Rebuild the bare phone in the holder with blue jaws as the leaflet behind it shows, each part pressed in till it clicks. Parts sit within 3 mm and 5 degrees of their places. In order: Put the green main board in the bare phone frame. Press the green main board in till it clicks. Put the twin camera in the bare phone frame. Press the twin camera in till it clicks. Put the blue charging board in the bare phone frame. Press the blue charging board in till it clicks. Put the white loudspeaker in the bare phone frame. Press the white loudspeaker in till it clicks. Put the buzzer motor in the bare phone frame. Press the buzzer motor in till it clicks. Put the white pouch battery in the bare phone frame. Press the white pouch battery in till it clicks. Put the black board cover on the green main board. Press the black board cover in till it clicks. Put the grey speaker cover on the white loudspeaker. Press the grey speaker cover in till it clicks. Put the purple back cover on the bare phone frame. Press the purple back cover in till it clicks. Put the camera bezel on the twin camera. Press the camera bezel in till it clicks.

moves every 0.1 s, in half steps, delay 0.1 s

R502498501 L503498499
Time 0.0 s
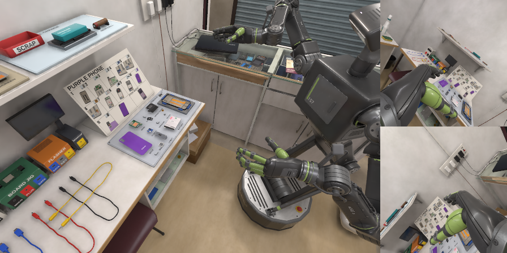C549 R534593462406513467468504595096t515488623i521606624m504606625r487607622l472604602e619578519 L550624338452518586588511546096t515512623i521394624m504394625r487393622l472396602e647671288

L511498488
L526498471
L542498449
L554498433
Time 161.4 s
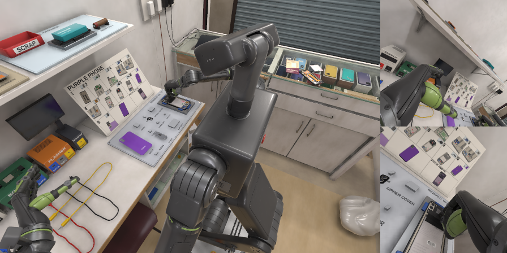C549 R466684473479597511414477545000t521544580i518545624m506544575r490540566l478539560e573643470 L408616309520518596597512478096t515512623i521394624m504394625r487393622l472396602e473666248

hold
Ri499505501
R502530501
R503522499
R504510497
R504500497i499506502
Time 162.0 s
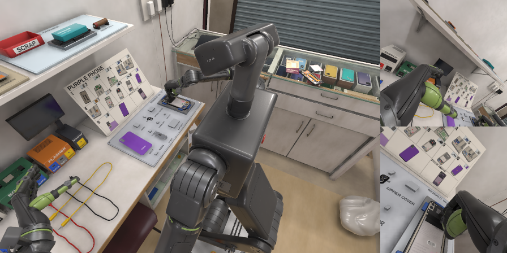C549 R466684472479597510414477545000t521544580i518546624m506544575r490540566l478539560e573643470 L408616309520518596597511478096t515512623i521394624m504394625r487393622l472396602e473666248

R502490496i499506502
R502482496
R501478498i499500500
Ri501497499
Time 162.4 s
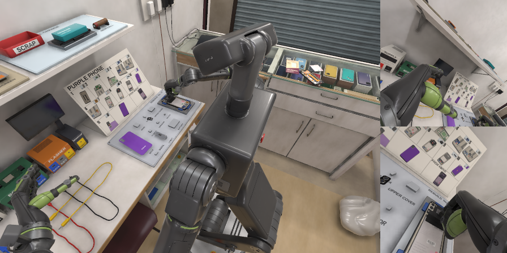C549 R467683472481598509413479546000t521544580i517552626m506544575r490540566l478539560e573642470 L407616310520518596597511478096t515512623i521394624m504394625r487393622l472396602e473666248

R502494501i501496499
hold
hold
hold
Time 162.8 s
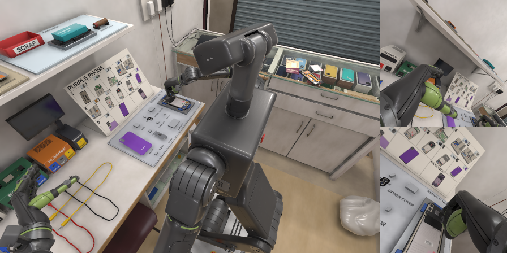C549 R467681472482598509413479546000t521544580i517548625m506544575r490540566l478539560e573641471 L407616310520518596597511478096t515512623i521394624m504394625r487393622l472396602e473666248

Rt500501508i499508502
Rt498492529i497527504
Rt496468542i497546502
Rt495449533i499547498l501500500
Rt497455514i500534495
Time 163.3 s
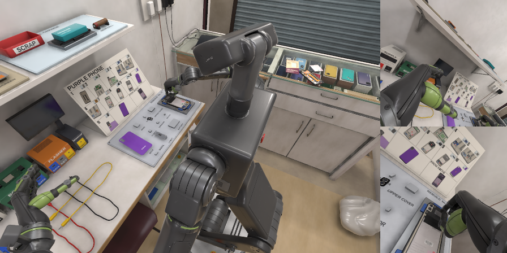C549 R467681472482598509413479546008t519535610i515572629m506544575r490540566l478539560e573641471 L407616310520518596597511478096t515512623i521394624m504394625r487393622l472396602e473666248

Rt499473500
hold
hold
R496494473498482499500t499506501i500494502
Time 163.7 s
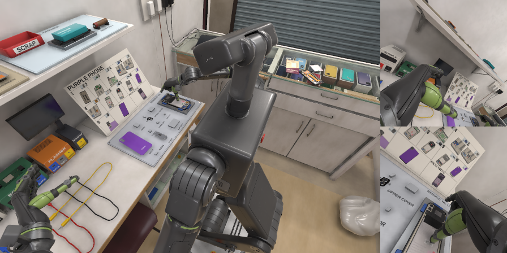C549 R467681472482598509413479546070t516489624i515605624m506544575r490540566l479539560e573641471 L407616310520518596597511478096t515512623i521394624m504394625r487393622l472396602e473666248

R493490444496464498500t499514501i500489502
R488490422496448495500t500514499i500488501
R488492406495436493500t500511495i500489497
R484492400495432493500t500510489i500490491
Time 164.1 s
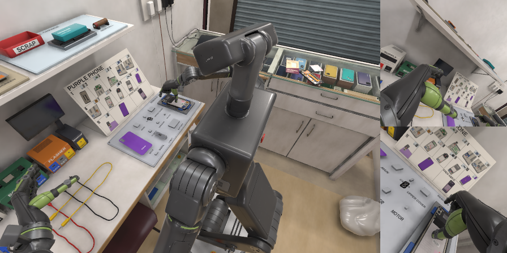C549 R465680461482598503405482524053t515502624i515594626m506544575r490540566l479539560e572640471 L407616310520518596597511478096t515512623i521394624m504394625r487393622l472396602e473666248

R483496397493430492500t501511484i501487482
R484502395496430491500t501511487i501489485
R484504395497432492500t501512493i501491492
R484508395497432492500t499501500i499501501
